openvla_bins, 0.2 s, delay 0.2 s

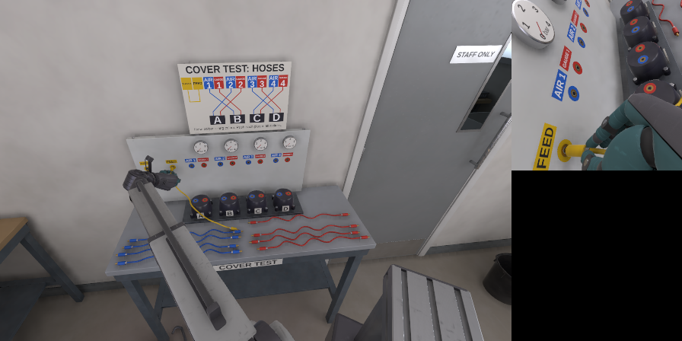R -405 13 1074, -29 -25 92, 87 34 36, 9, tips 19 42 121, 21 59 122, 4 74 123, -11 73 119, -29 73 108. Base. Head -64 35. Camera 1696, 0 -82 -58

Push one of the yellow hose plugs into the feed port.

128 127 129 128 128 128 0 131 131 127 128 128 128 128 128 128 128 128 128 128 128 128 128 128 128 128 128
